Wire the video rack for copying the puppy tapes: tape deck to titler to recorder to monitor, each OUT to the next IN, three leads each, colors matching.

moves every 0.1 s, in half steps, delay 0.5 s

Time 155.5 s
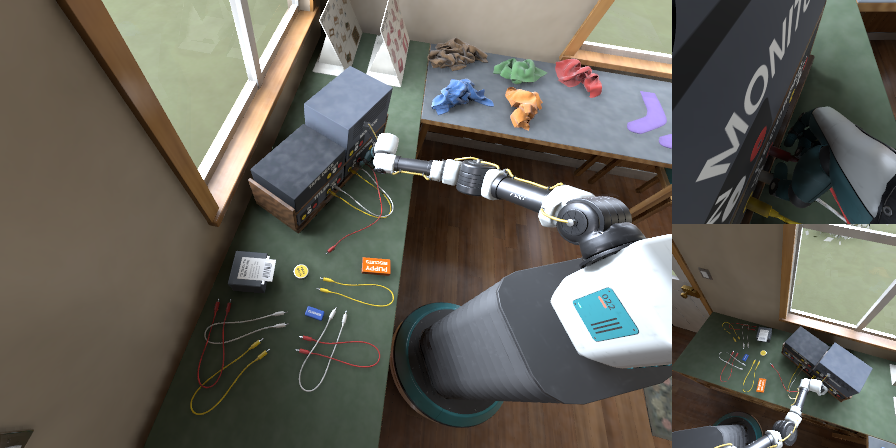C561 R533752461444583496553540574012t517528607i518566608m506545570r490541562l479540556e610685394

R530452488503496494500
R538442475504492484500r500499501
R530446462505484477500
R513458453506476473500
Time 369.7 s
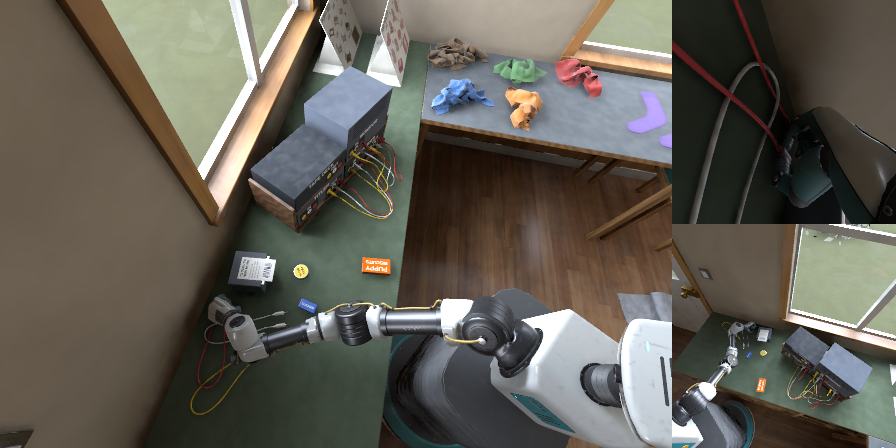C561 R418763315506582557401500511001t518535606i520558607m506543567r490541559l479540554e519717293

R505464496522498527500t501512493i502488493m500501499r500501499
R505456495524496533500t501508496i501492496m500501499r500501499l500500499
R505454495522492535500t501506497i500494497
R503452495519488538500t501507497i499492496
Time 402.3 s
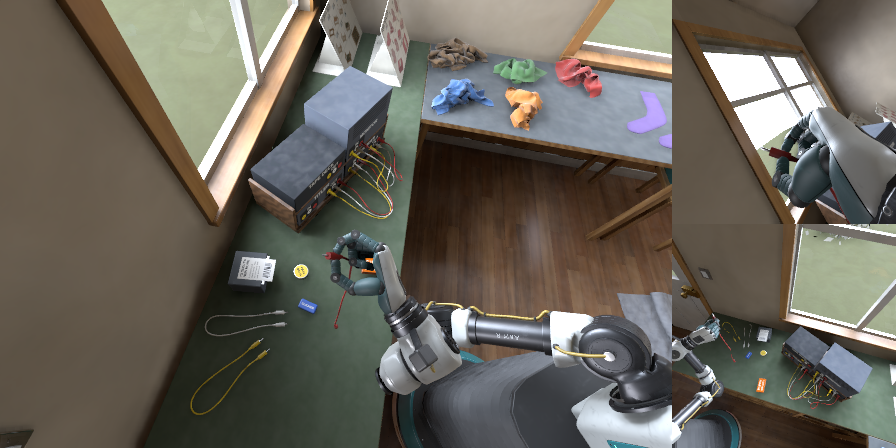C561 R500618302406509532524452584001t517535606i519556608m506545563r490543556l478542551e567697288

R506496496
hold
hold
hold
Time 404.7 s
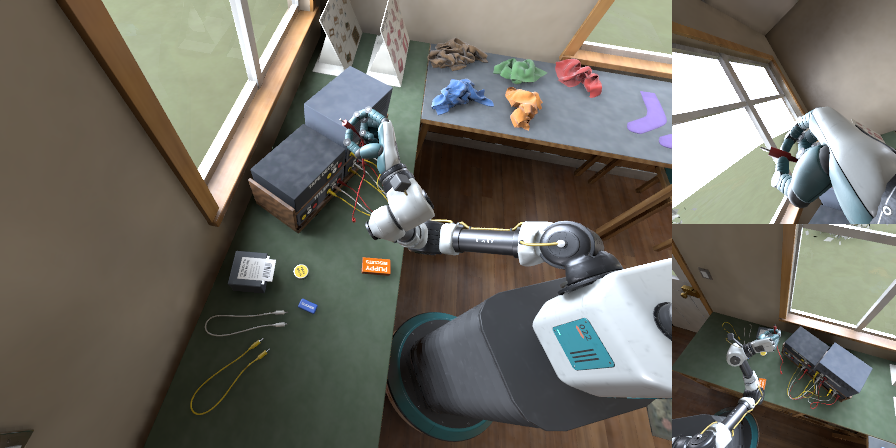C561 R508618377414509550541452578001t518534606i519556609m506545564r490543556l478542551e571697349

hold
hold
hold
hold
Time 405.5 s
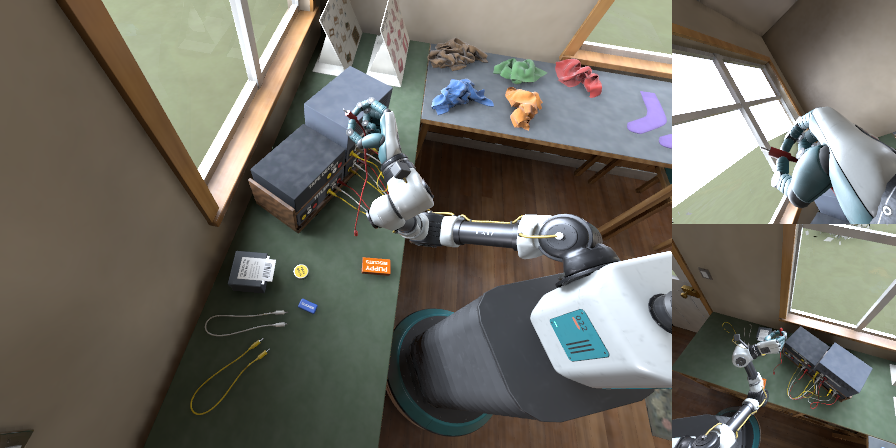C561 R510618382415509552542452577001t518534606i519556609m506545564r490543556l478542551e572697355

hold
hold
hold
hold
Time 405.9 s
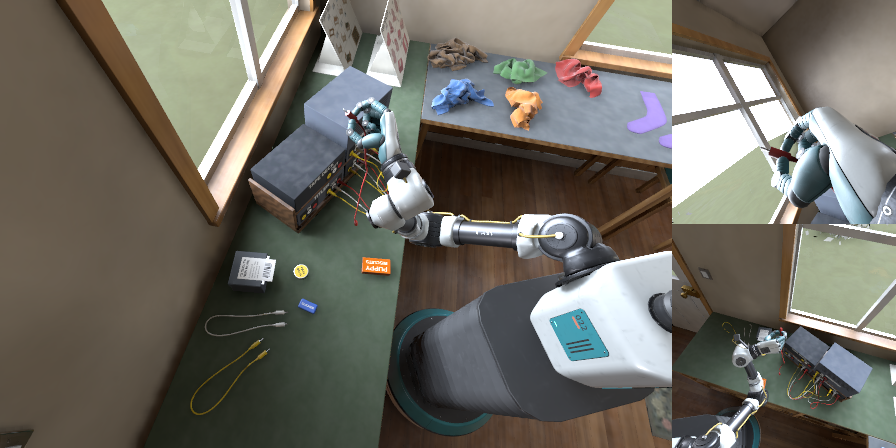C561 R510618382415508552542452577001t518534606i519556609m506545564r490543556l478542551e572697355

hold
hold
hold
Rt500504498i501495496
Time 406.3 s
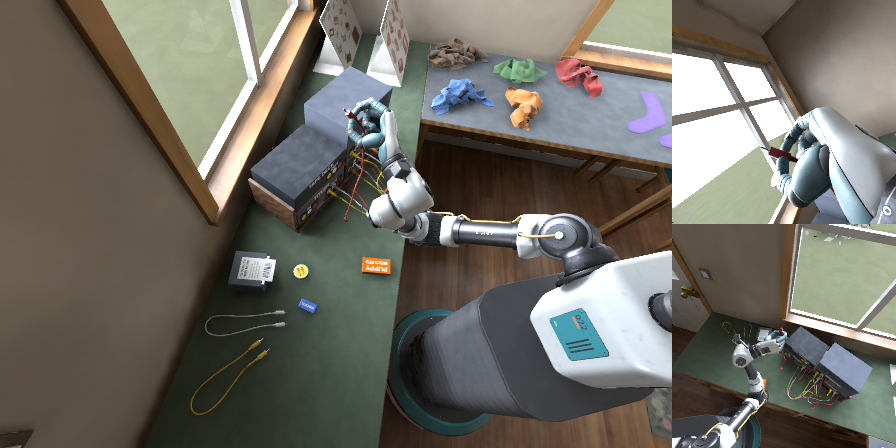C561 R510618382415509552542452577001t518534606i519556609m506545564r490543556l478542551e572697355

hold
hold
hold
hold
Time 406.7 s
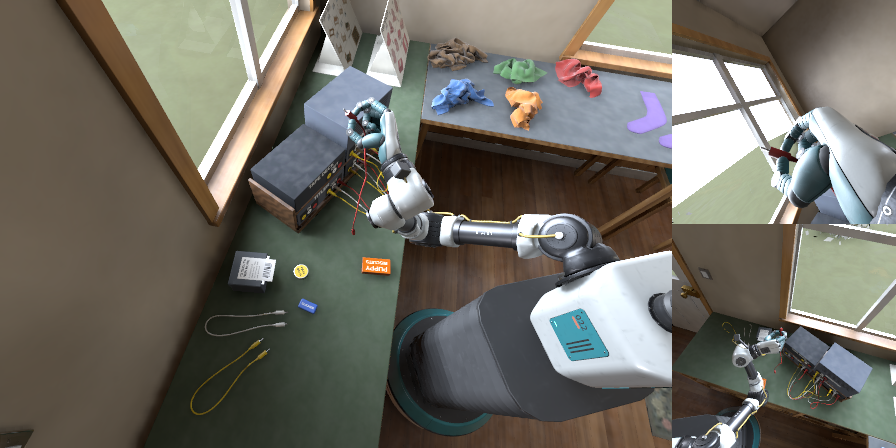C561 R510618382415509552542452577001t518534606i519556609m506545564r490543556l478542551e572697355

hold
hold
hold
hold
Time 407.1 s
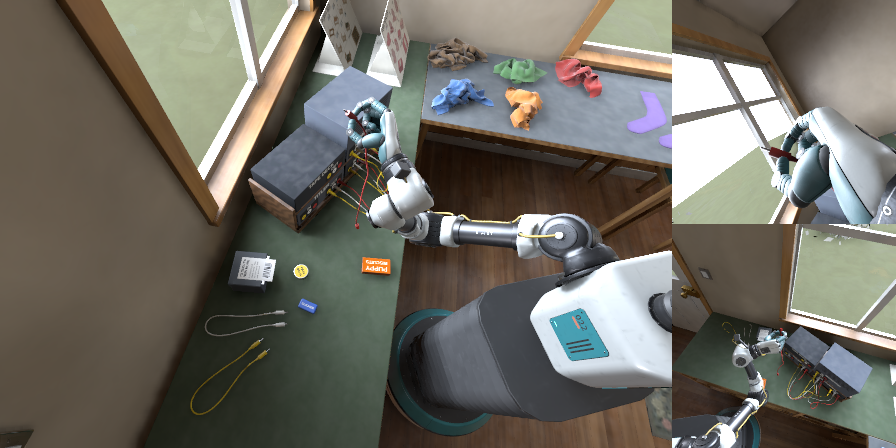C561 R510618382415509552542452577001t518534606i519556608m506545564r490543556l478542551e572697355

hold
hold
hold
R489496476498498502500
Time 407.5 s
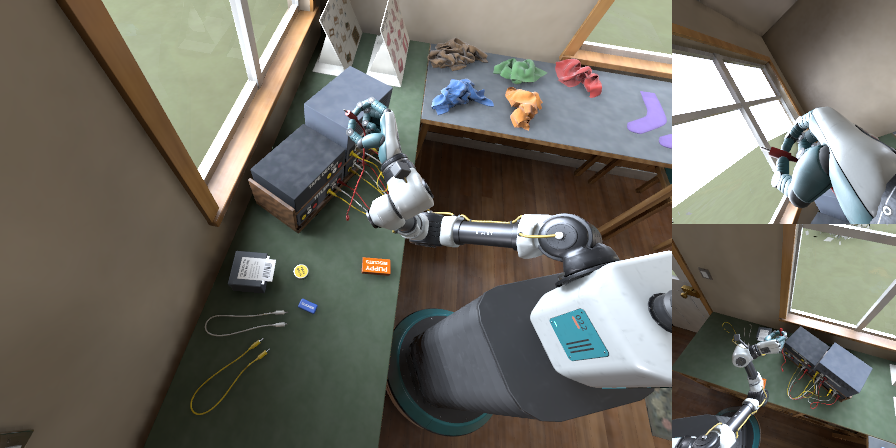C561 R510618382415509552542452577001t518534606i519556608m506545564r490543556l478542551e572697355

R477494451496496503500
R459494420495494505500
R447492402497492505500
R441492391501490506500
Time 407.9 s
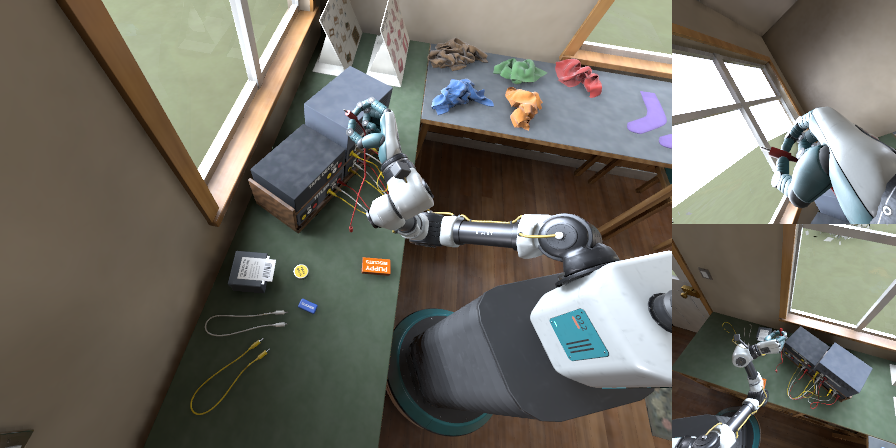C561 R510618382415509552542452577001t518534606i519556608m506545564r490543556l478542551e572697355

R441492391505488505500t500505498
R443498393507482507500t500506498i501493497
R447508402507478507500t500507497m500500499
R468536439505484503500t501508497i501492496
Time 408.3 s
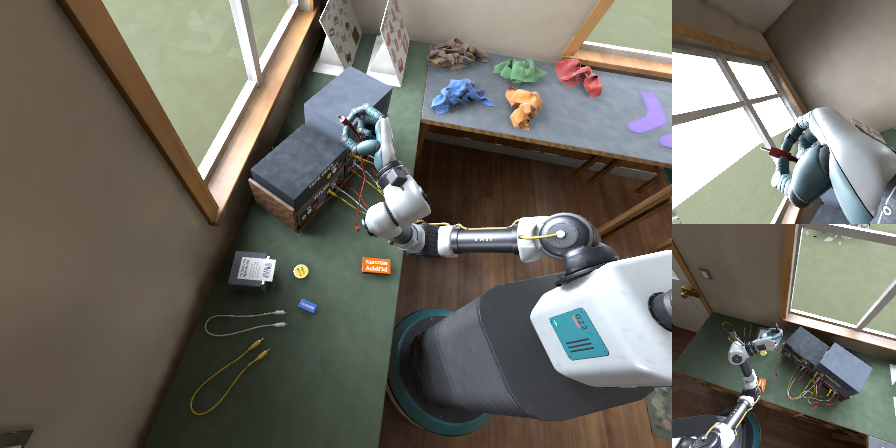C561 R505617375414508550541455579001t518534606i519556608m506545564r490543556l478542551e567698342

R495564485t501509496i501491495
R525578536500502500500t501508496i501492495
R544576569498504502500t501505498i501495497
R553570586t501504498
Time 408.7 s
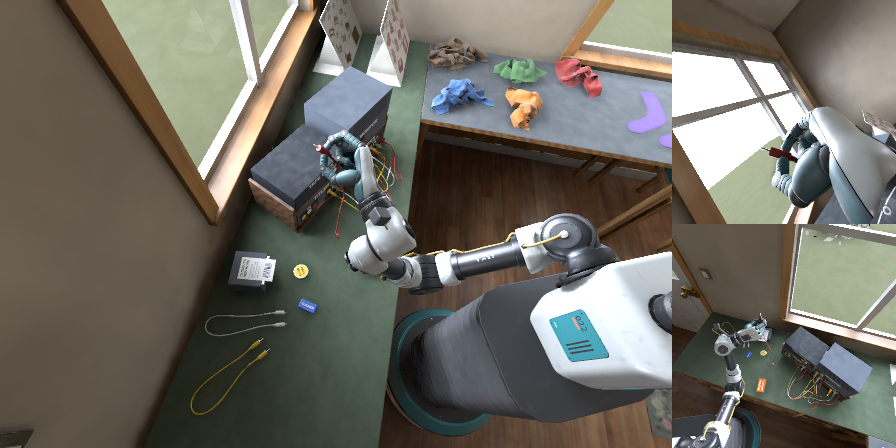C561 R493617354410505543537455581001t517535606i519556608m506545564r490543556l478542551e564697318

R555568589496502499500
R555566587495502495500t500505498i501494497
R555566585494502491500t500507497i501493496
R554568581496506489500i502492496
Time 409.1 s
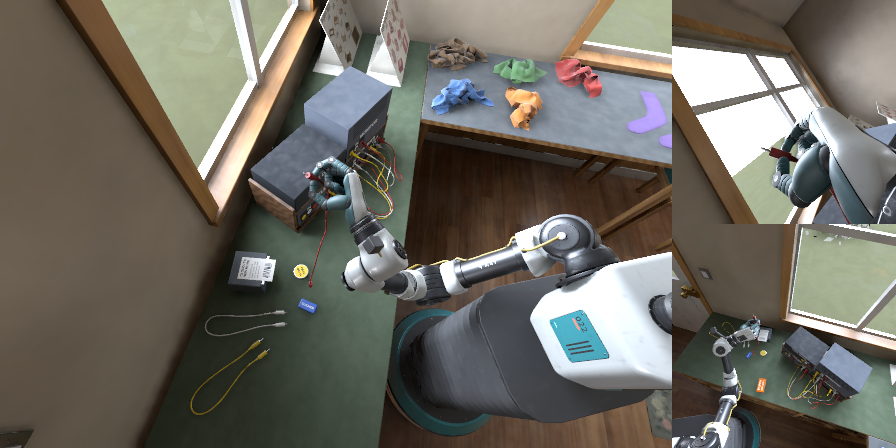C561 R490627348407503538532453582001t517535606i519556608m506545563r490543556l478542551e570704317

R556568581493512487500t501508496i502492495
R556568581493520485500t502509496i502491495
R554568579491526485500t502510495i501490494
R553570576492530487500
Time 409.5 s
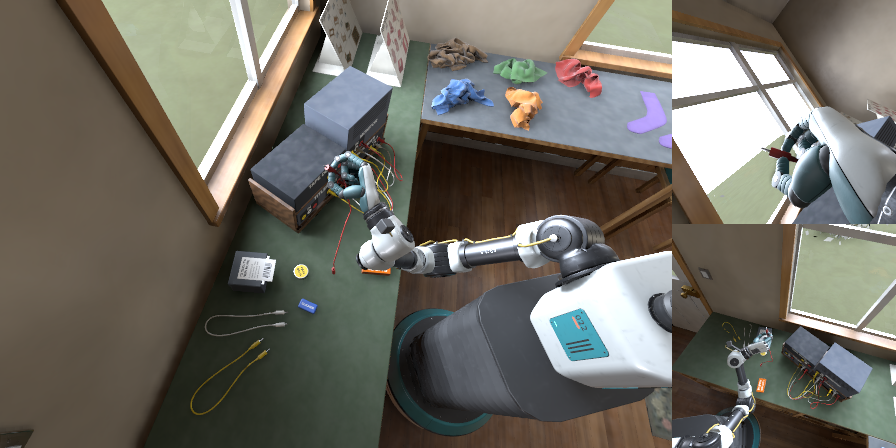C561 R500641366408504539533455583001t517534606i519556608m506545563r490543556l478542551e584713340

R551572574490532492500
R550578572490532492500
R547582568488530492500
R544588563484528489500
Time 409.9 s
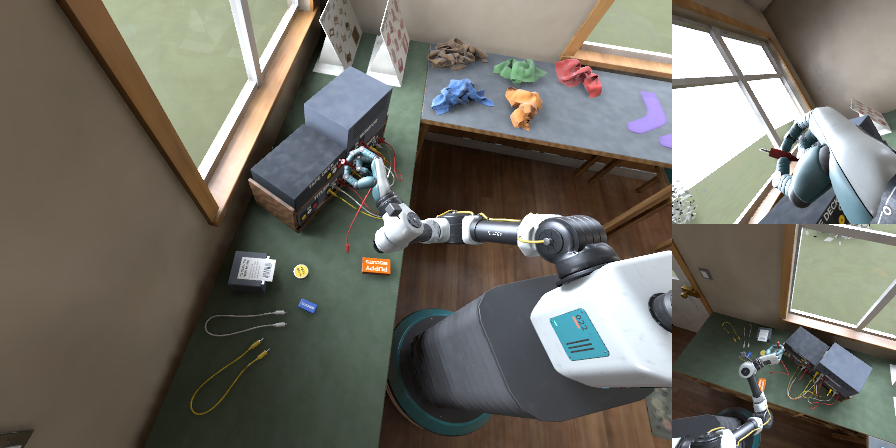C561 R510655382411512544535456583001t517534606i520556608m506545563r490543556l478542551e601710367

R541592557479524488500
R538596552477518484500
R536600548472516483500
R529598543468514480500
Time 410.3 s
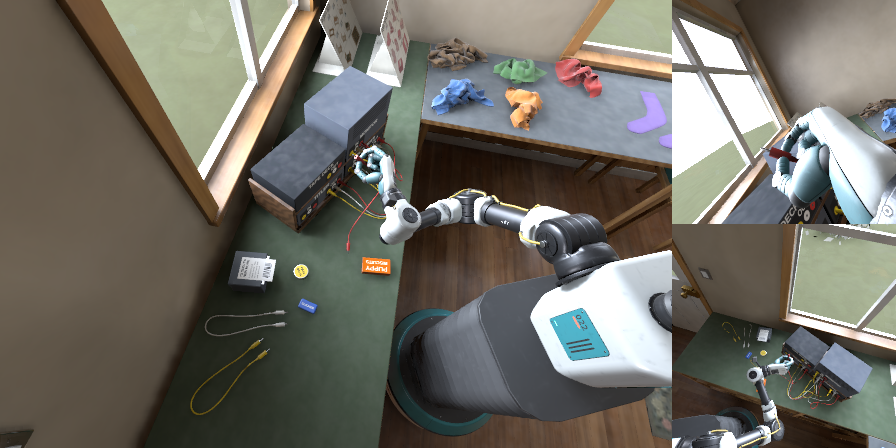C561 R520670398422521559547458577001t517535606i519556608m506545563r490543556l478542551e611702380

R517592537465512478500
R498582535463508478500
R484574534460508481500
R470562534458508483500
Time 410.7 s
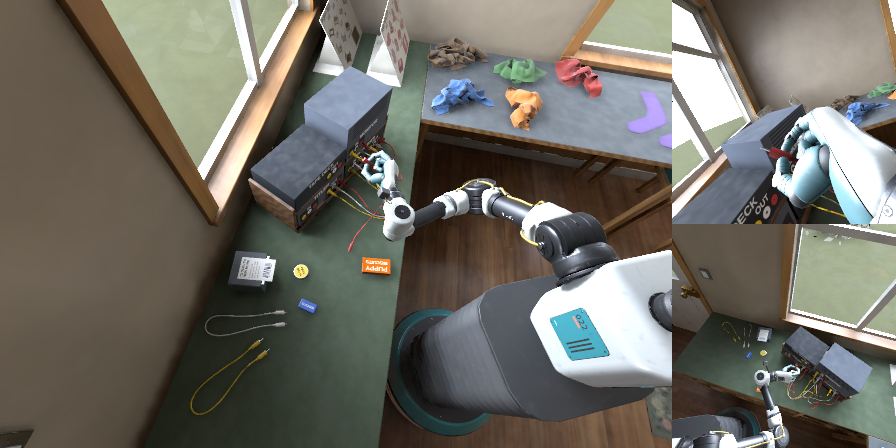C561 R529689410434534567556463574001t517535606i519556608m506545563r490543556l478542551e618697386

R461552532461508485500
R459544530461506485500
R460538528461506485500
R468530522465506486500
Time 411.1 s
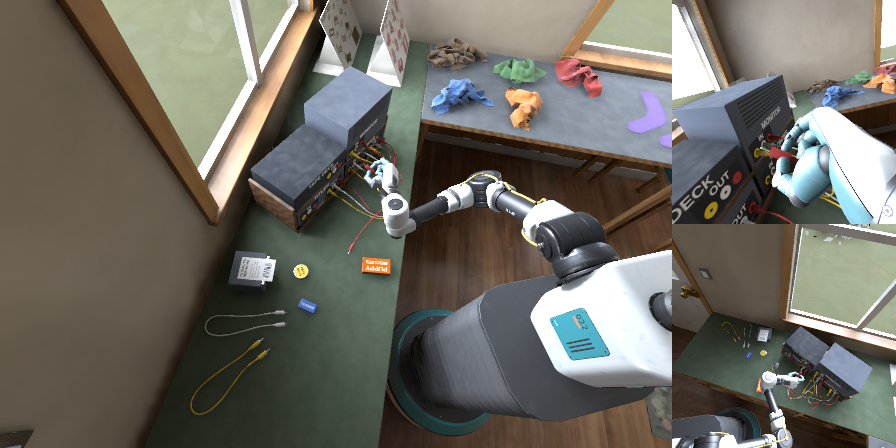C561 R533708418445556562558471577001t517535606i519556608m506545563r490543556l478542551e621693390

R475522517471506489500
R484514511478504492500
R489508506485502495500t501507497i501493497
Rt501504498i501496498
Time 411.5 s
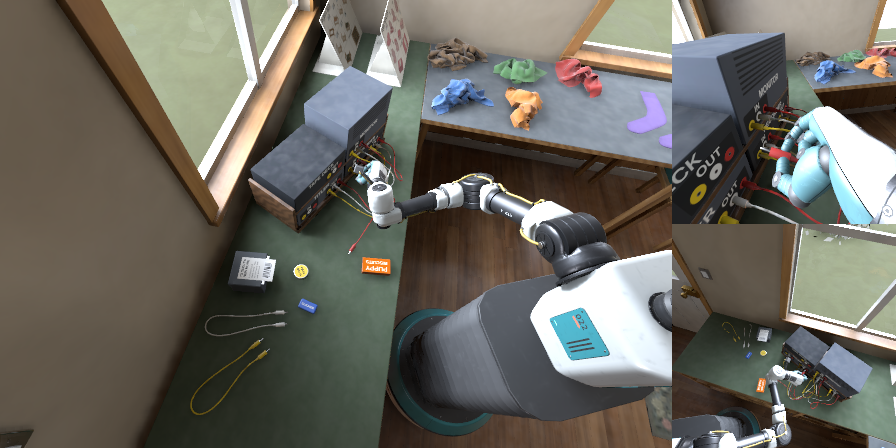C561 R527721424455576547559486579001t517535606i519556608m506545563r490543556l478542551e613694387

R500498498498500498500
Ri501495497m500500501
R502496500
hold
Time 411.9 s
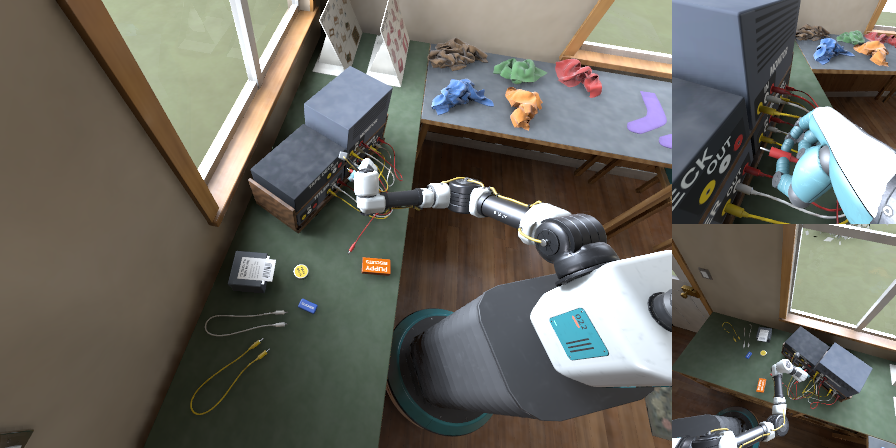C561 R522727428463587531562498579001t517535606i519556608m506545563r490543556l478542551e604695384

R498496502
R492496510502502502500
R485498515502504502500
R481498516502504502500
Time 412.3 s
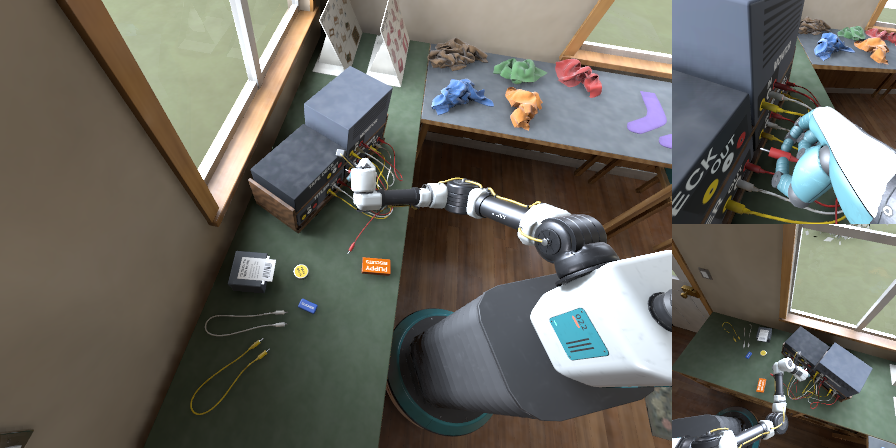C561 R521727428464589528562500579001t517534606i519556608m506545563r490543556l478542551e602695383

R480498514
R486496511500502502500
R489496506
R493496505
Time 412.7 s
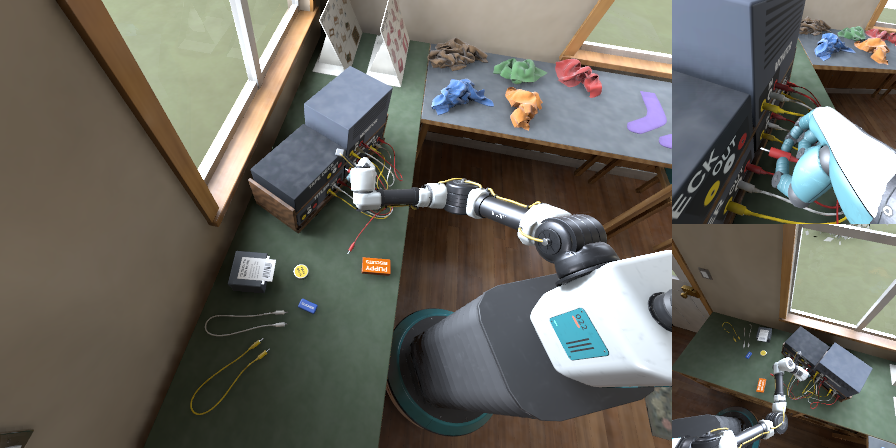C561 R520727429464589529562500578001t517534606i519556608m506545563r490543556l478542551e601695383

R494496503
hold
R500496500
hold
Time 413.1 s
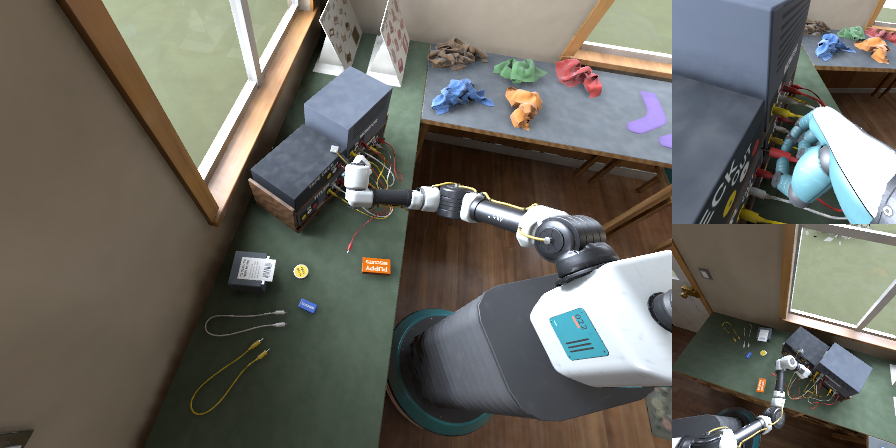C561 R517728432464589530564500577001t517534606i519556608m506545563r490543556l478542551e596696379

hold
hold
Rt501506497i501494496r500500501l501499501
R498494500t501510495i502490494m500500501
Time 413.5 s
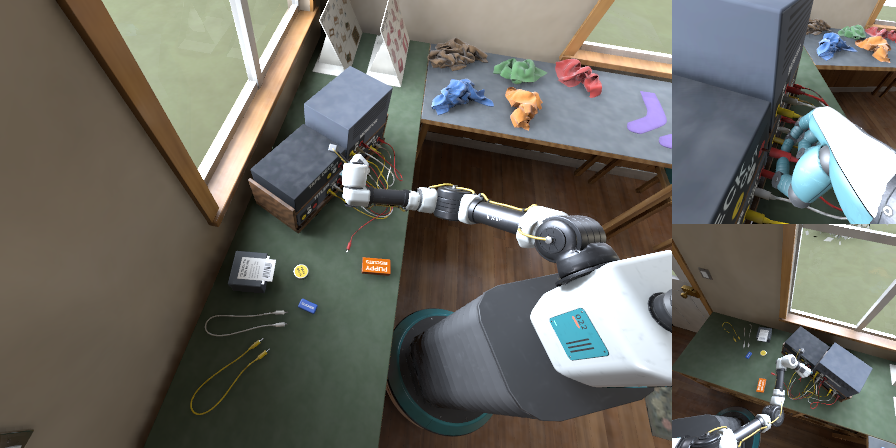C561 R515728433464588530564500577001t517534606i519556608m506545563r490543556l478542551e594696378

R494494501502502500500t502514493i503487492
R491492504t502516492i503485491m500501500
R489494504500504500500t504518489i504483488m500500499r500500499l500501499
R489494504t504520488i504480486
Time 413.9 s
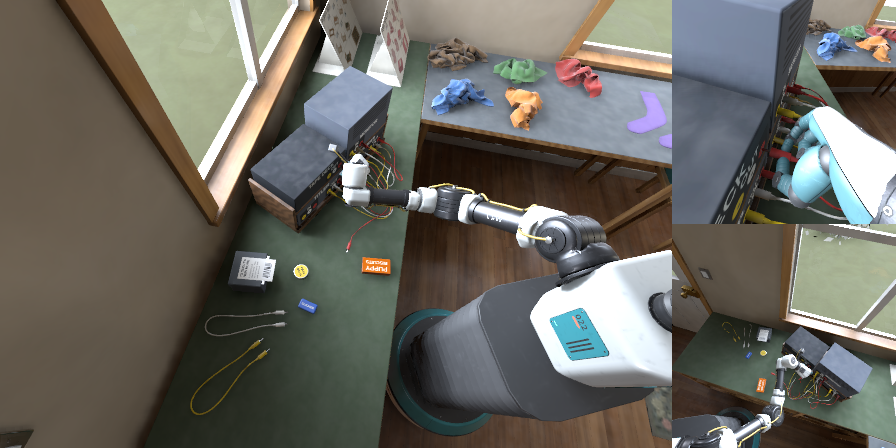C561 R515728433464588530564500577001t517534606i519556608m506545563r490543556l478542551e594696378

R487496505500504500500t505523485i505478483m500500499
R487494505t506525483i506476481
R485494507t506527480i506474478
R483494507500502502500t507527481
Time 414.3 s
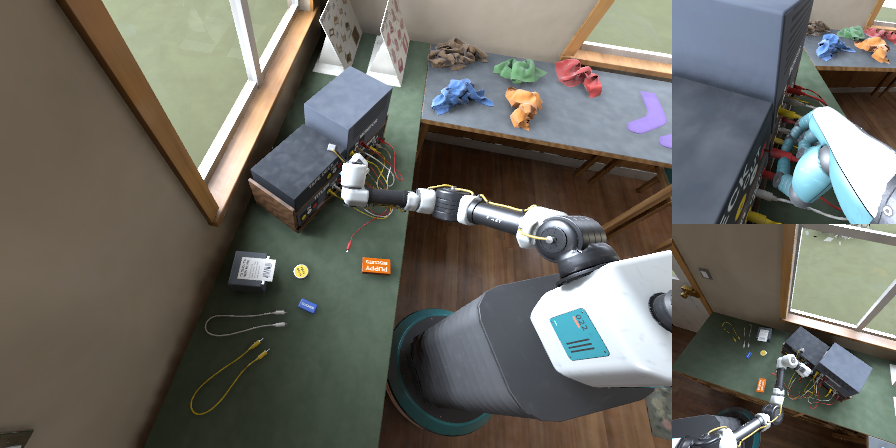C561 R514727433465588531565499576000t516535606i518556608m506545564r490543557l479541552e592697376

R483494509t507526481
R483494507
hold
hold
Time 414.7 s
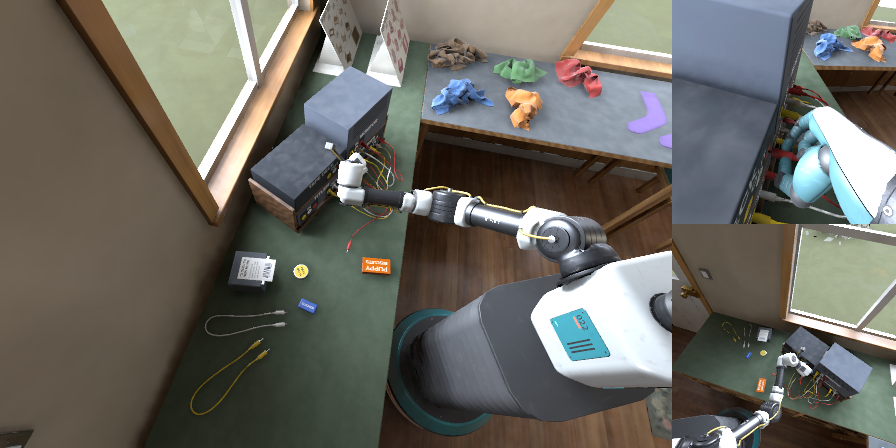C561 R513727434466589531566499575000t515536605i518556608m506545563r490543556l478542551e588696374

hold
R496494503500496500500
R501494504500494500500
R504494501500492500500
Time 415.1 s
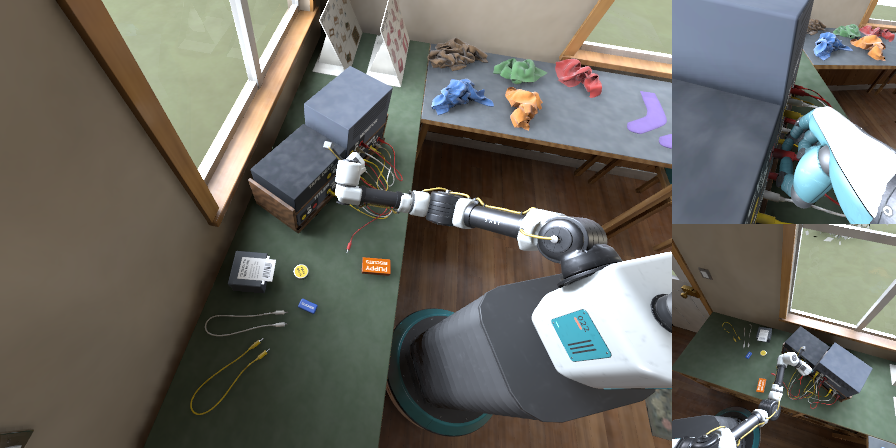C561 R512727435465588532567500574000t513537605i518557608m506545563r490543556l478542551e586696373

R508496499
hold
R506494499
hold
